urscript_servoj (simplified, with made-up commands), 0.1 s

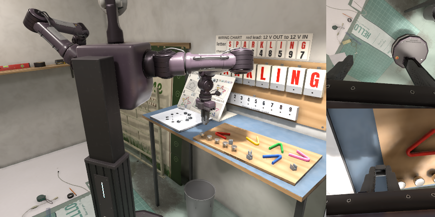R joints 96 76 -113 121 -75 -8 -13, 360 -333 79, -1 0 -100, -56 -83 1, 19. L joints 16 135 -17 115 -72 41 107, 327 462 332, 0 0 -100, 0 -100 0, 110. Torso joints 799. Base. Camera -777 -601 571, 86 40 -33, 40 -91 -5
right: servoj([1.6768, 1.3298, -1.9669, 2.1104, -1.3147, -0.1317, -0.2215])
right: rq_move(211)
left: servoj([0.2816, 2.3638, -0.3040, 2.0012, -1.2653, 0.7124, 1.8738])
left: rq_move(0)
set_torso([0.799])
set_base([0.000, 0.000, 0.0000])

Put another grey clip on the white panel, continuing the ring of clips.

right: servoj([1.7000, 1.1607, -1.9899, 2.1046, -1.2944, -0.1075, 0.0421])
right: rq_move(255)
left: servoj([0.2823, 2.3679, -0.3015, 1.9984, -1.2682, 0.7185, 1.8707])
set_torso([0.796])
set_base([0.000, 0.000, -0.0001])
